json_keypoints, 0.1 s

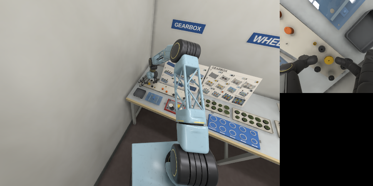R 862 37 42, -2 4 -100, -15 99 4, 50, tips 0 -37 159, 30 123 159, 0 35 161, -30 122 159. Base. Camera 16 200 931, 63 -3 -78, -5 -100 0
{"arm": {"points": [864.2, 32.4, 162.3, 867.6, 3.0, 41.0, 856.9, 71.6, 43.9], "thumb": [0.0, -37.5, 159.1], "index": [30.3, 122.7, 158.8], "middle": [0.0, 35.4, 161.2], "ring": [-30.3, 122.2, 159.2]}, "base": [0.0, 0.0, 0.000]}

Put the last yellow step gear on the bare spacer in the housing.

{"arm": {"points": [882.6, 47.7, 158.3, 886.2, 17.7, 37.0, 877.6, 87.4, 39.9], "thumb": [0.0, -37.9, 159.1], "index": [30.3, 125.2, 156.4], "middle": [0.0, 35.7, 161.3], "ring": [-30.3, 125.5, 156.0]}, "base": [0.3, 0.0, 0.000]}
